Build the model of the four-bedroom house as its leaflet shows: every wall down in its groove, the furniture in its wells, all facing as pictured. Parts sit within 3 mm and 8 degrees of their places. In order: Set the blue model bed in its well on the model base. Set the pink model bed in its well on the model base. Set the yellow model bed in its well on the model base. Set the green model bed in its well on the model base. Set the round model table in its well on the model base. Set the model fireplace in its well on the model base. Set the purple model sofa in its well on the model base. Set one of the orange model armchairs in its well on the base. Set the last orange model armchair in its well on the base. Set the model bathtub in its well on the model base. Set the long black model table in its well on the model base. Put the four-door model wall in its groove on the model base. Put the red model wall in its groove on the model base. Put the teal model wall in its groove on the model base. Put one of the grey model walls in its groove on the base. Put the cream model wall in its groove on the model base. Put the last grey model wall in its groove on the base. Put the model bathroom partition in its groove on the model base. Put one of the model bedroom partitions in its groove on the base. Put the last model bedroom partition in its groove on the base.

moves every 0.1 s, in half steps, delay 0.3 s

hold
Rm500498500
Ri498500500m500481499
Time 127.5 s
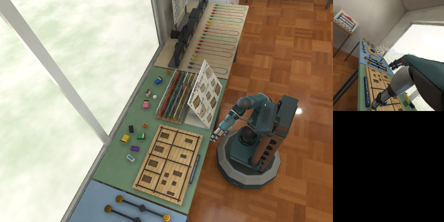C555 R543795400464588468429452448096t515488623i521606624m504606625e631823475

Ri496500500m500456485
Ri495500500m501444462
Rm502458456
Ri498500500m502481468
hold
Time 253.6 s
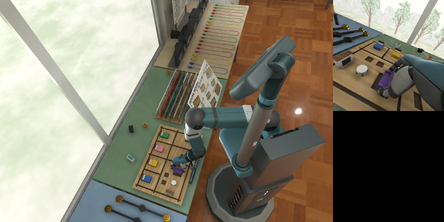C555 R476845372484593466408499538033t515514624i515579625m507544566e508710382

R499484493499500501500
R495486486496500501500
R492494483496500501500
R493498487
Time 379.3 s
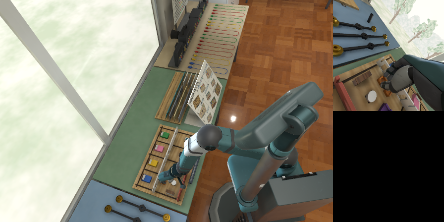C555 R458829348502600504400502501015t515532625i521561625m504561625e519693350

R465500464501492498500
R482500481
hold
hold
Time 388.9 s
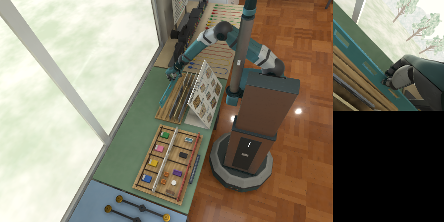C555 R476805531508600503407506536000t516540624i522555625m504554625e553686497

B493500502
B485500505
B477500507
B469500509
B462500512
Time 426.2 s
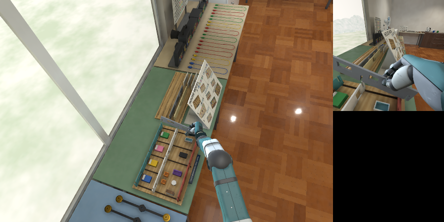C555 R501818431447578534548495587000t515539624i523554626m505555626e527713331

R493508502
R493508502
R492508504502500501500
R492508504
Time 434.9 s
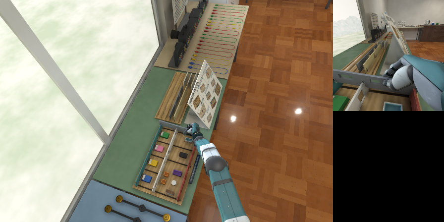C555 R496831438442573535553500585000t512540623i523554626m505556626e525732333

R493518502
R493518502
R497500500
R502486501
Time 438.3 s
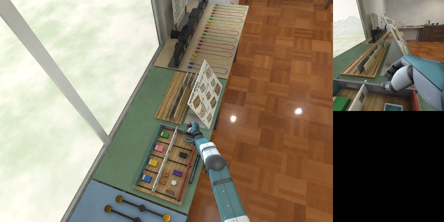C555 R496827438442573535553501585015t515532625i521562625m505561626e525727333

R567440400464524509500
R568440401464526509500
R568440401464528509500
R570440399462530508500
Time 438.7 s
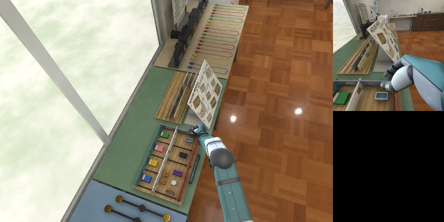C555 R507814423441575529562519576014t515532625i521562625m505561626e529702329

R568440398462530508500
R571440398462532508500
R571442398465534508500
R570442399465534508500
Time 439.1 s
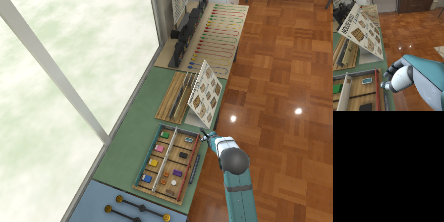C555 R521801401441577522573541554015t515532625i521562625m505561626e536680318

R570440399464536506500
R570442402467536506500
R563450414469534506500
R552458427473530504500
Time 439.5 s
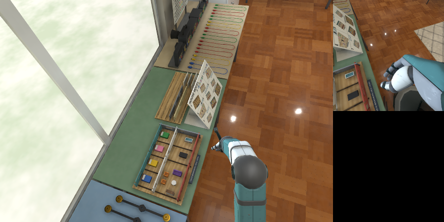C555 R535789379441578518580555523015t515532625i521562625m505561626e542665303

R539468446479522504500
R525478463485514503500
R512488482492508501500
hold
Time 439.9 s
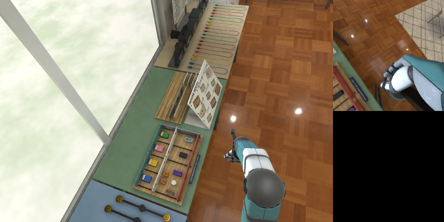C555 R548778360442579516579560491015t515532625i521562625m505561626e546656290

hold
hold
B499500496
B497500485
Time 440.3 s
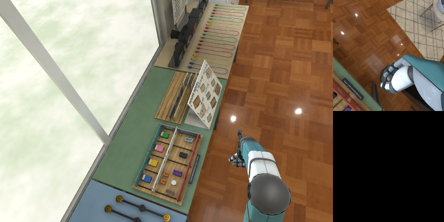C555 R551775355442580516577560481015t515532625i521562625m505561626e547654286

B494500468
R504500498 B492500452
B490501440
R503500499 B488501433
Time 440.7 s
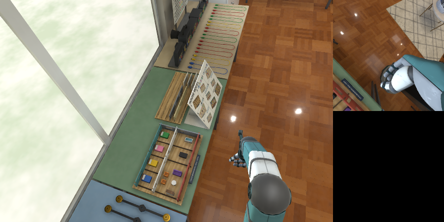C555 R553775355442580516577560480015t515532625i521562625m505561626e548654286

B487501430
B487501431
R500500500 B488501436
B490501447
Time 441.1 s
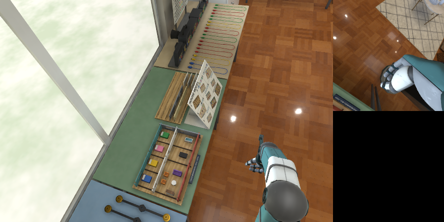C555 R574775347445580525573560467015t515532625i521562625m505561626e557654280

B493500460
B496500476
R498500501 B500500489
R497500503 B508500490
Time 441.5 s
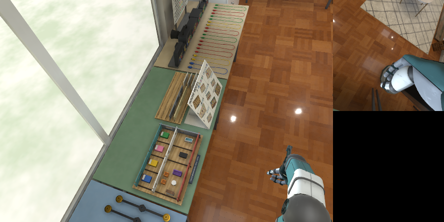C555 R595775334451580535565560454015t515532625i521562625m505561626e566654272

B519500478
R503502505 B532499463
R505504503 B543498450
B552497440
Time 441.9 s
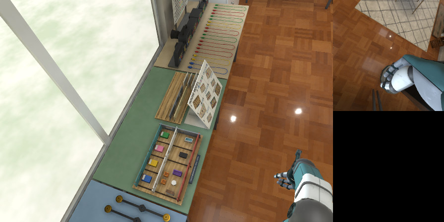C555 R600775331453580538563560451015t515532625i521562625m505561626e568654271

B559497433
R502500500 B563496429
R502500500 B564496426
B562496427
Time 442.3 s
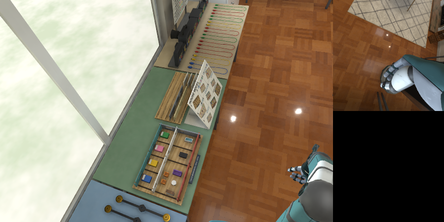C555 R621775338459580544555560442015t515532625i521562625m505561626e580654283

B558496433
B551497440
B542498451
B532499463
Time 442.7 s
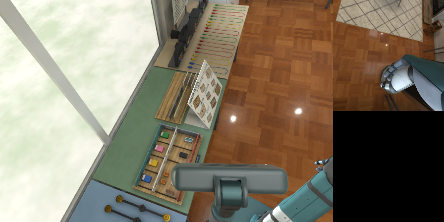C555 R654775344469580552541560432015t515532625i521562625m505561626e601654298

B520499477
R496498499 B509500491
B503500502
B504500509
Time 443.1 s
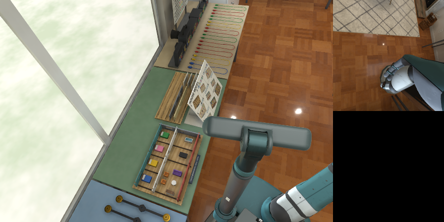C555 R677775343478580556530560426015t515532625i521562625m505561626e618654306

R501500502 B509500514
B514500519
B517500525
B520500532
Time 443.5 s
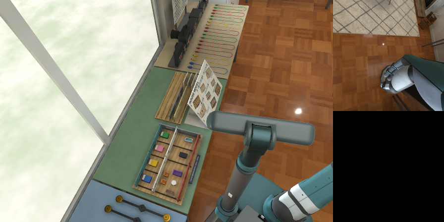C555 R678775344478580556530560426015t515532625i521562625m505561626e620654308

R498500500 B524500538
B528501543
B531501548
R500500502 B534501552
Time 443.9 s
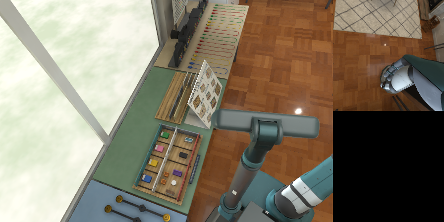C555 R679775357474580554535560428015t515532625i521562625m505561626e623654316

B537502556
B541502562
B543502565
B546503569
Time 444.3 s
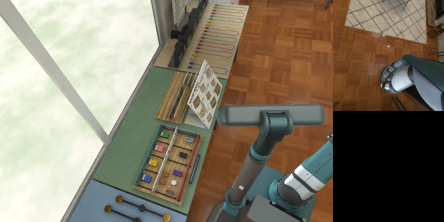C555 R676775380467580551544560434015t515532625i521562625m505561626e627654332

R498500500 B548503574
B550504576
B552504579
B554504580
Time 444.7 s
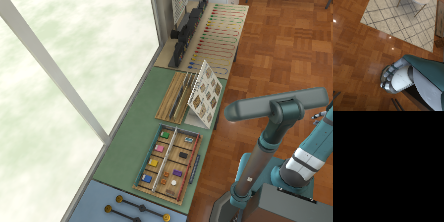C555 R667775411458580543556560443015t515532625i521562625m505561626e628654355

B555505581
B556505584
B557505584
B558505585
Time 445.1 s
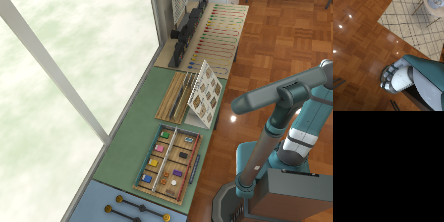C555 R649775446449580533568560458015t515532625i521562625m505561626e623654382

R497500501500498500500 B559505587
B559505586
B559505586
B558505586
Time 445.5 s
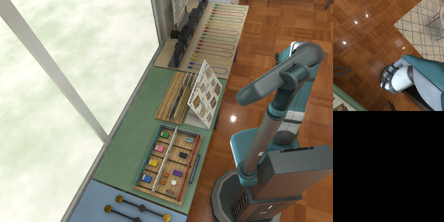C555 R619775478443580519576560476015t515532625i521562625m505561626e611654410

R500498500 B558505585
B558505584
R500500500 B556505582
B554505579
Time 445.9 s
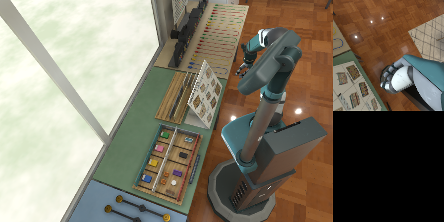C555 R582775503440580502580560498015t515532625i521562625m505561626e592654435

B553505578
B552505575
B550504571
B548504568
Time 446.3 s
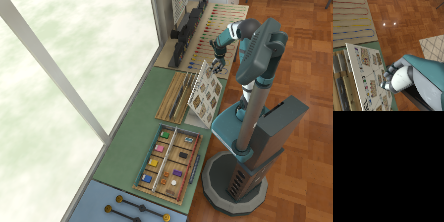C555 R541775517441580487578560518015t515532625i521562625m505561626e568654453

B545504565
B542503561
B539503556
B536503553
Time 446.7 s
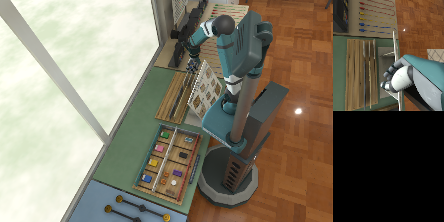C555 R502775520445580475572560534015t515532625i521562625m505561626e543654464

B534503547
R502498500 B531502541
R502500502500502500500 B527502535
B524502531
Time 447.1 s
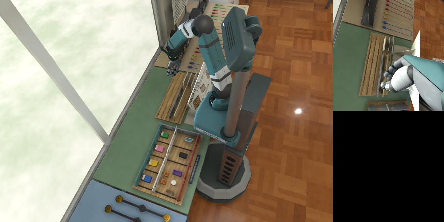C555 R471775516451580465564560547015t515532625i521562625m505561626e521654468

B520501525
B516501519
B513501516
B509501512
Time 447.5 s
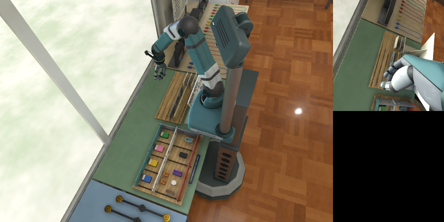C555 R451775510456580459558560555015t515532625i521562625m505561626e506654469

B505501507
hold
hold
hold
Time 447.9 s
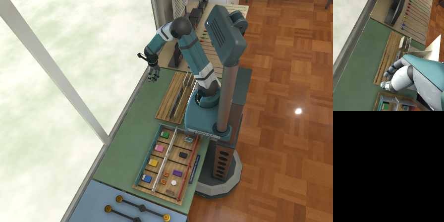C555 R441775508458580457556560557015t515532625i521562625m505561626e499654469

hold
hold
hold
hold
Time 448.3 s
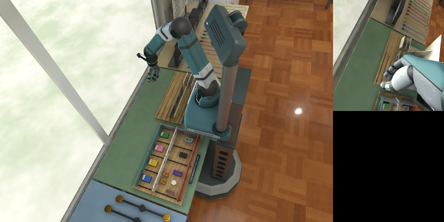C555 R441775508458580457555560558015t515532625i521562625m505561626e498654469

R516520499493508493500 B500500500
R535544500487520484500
R555570501480530474500
R569588499475538467500
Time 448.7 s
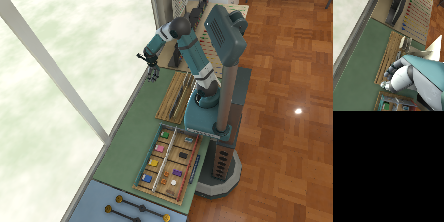C555 R441775507458580457555560558015t515532625i521562625m505561626e498654469

R576598496474542463500
R574598496474544461500
R574598494474544459500
R574598494475542457500
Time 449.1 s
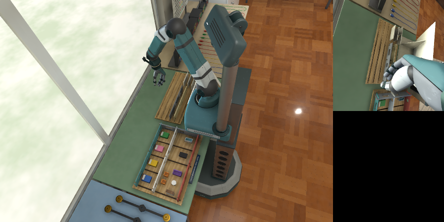C555 R452789507463581454575555536014t515532625i521562625m505561626e492661479

R572596496475542457500
R570594495477540458500
R561584496480534462500
R551570496483528469500
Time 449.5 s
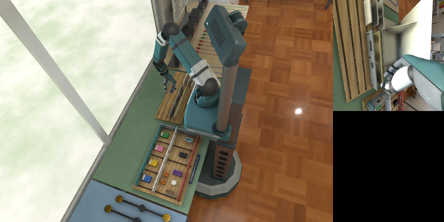C555 R469810506471581449594533499014t515532625i521562625m505561626e485678497

R539552496488522478500
R525536498492514485500
R511516498497506491500
R502504498
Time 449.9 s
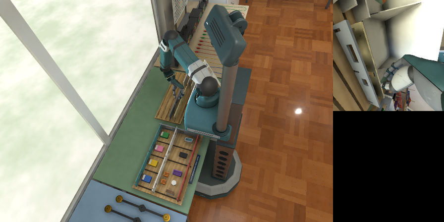C555 R483828506479579442596504471014t515532625i521562625m505561626e485701512

R500500500500500500500
hold
hold
hold
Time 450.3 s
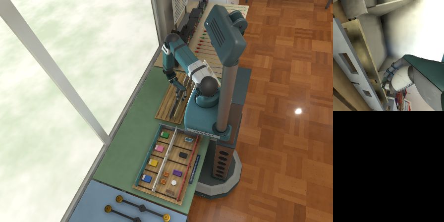C555 R487832505481578440593495464014t515532625i521562625m505561626e486708515

R500504498508500503500
R502510498515500509500
R504514499517500509500
R502516498515500509500
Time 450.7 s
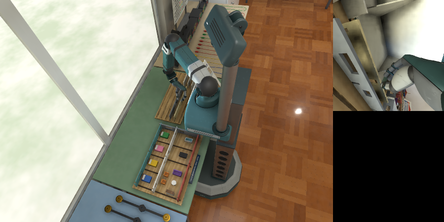C555 R487832505481578440593496464014t515532625i521562625m505561626e486708515

R500522498
R502526498
R506522499498500502500
R509512497496500501500
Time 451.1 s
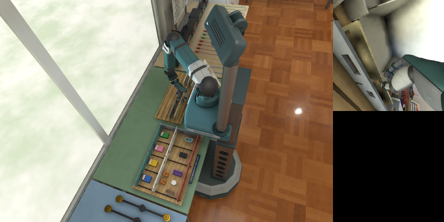C555 R487835505476582449593505464014t515532625i521562625m505561626e486705515

R507504497
hold
hold
hold
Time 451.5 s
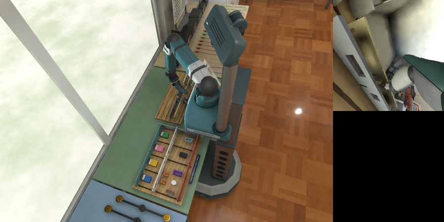C555 R488840505475582448593506464015t515532625i521562625m505561626e487708516

hold
Rt500506500i500495500m500494500
hold
Rt500506500i500495500m500494500
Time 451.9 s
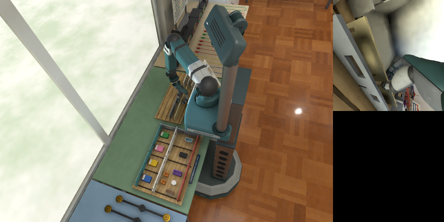C555 R488840505475582448593506464015t515532625i521562625m505561626e487708516

Rt500506500i500494500m500494500
Rt500501499i500494500m500499499
Rt500503499m500498499
Rt501513496i500495498m500496498
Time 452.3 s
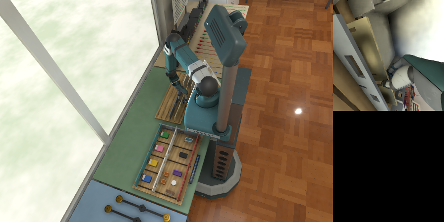C555 R488840505475582448593506464005t515537625i521557626m505556626e487708516

Rt502522492i499490495m500493497
Rt503528489i499486493m500491496
Rt503526489m500490495
hold
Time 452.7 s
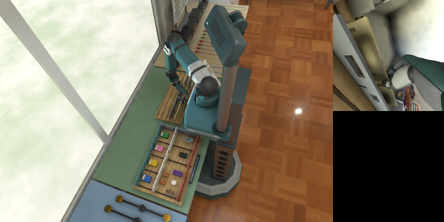C555 R488840505475582448593506464002t515538625i521554626m504555626e487708516

hold
Rt504525489i498488494
hold
hold
Rt505524490
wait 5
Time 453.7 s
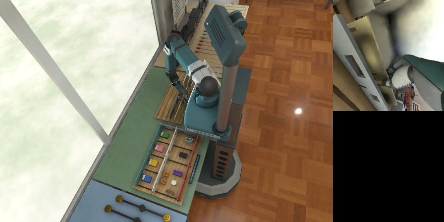C555 R488840505475582448593506464000t515539625i523554625m504555626e487708516

R500476498
R499450492500498500500
R493436468500492500500
R485432445498484498500
R479426421499476496500
R475422407499468496500
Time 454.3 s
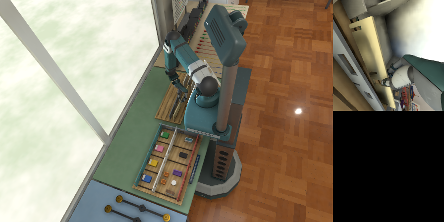C555 R488833503475582448594506465000t517539625i523555625m504554626e487704515

R474424398499462496500
R475428394499456496500
R473434392499450496500
R471442392499444496500
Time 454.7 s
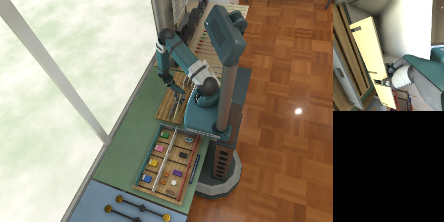C555 R484817486488582444599504485000t517539625i523555625m504554626e479688500

R471454392499442496500
R471464392499440496500
R469476391498440498500
R470486388500440498500
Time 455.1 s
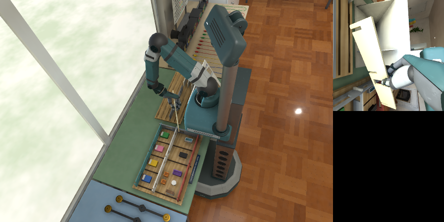C555 R478804462512583445597501523000t517539625i523555625m504554626e470675474

R469500383500440498500
R467512379500442498500
R467526379501448496500
R470536377502454498500
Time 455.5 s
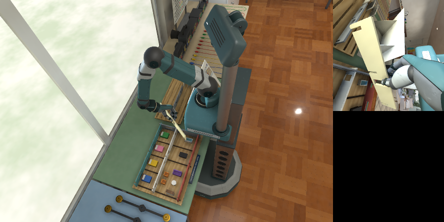C555 R473800438537583458578498563000t517539625i523555625m504554626e466672445

R471544382502460498500
R472550388500466500500
R475548405500474500500
R480542426500482500500
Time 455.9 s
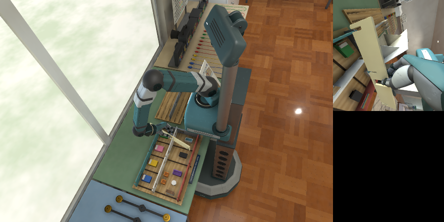C555 R468805412551583477549494587000t517539625i523555625m504554626e465680417

R486538453500490500500
R489534478
R495520495
R498508502498500502500
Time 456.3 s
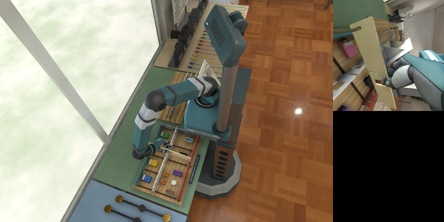C555 R464815393555583488532493594000t517539625i523555625m504554626e465693400

hold
hold
hold
hold
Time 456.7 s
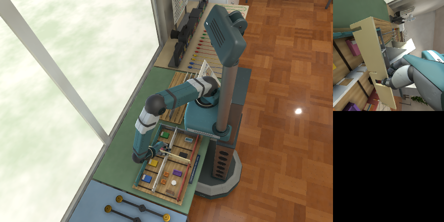C555 R463818392555583488531493595000t517539625i523555625m504554626e465698397

R500504502494498501500
R499510504488494500500
R499512506488494500500
R499510504490496500500
hold
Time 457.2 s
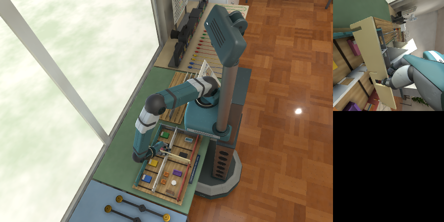C555 R463819392555583486530496595000t517539625i523555625m504554626e464698397

R500500500
hold
hold
hold
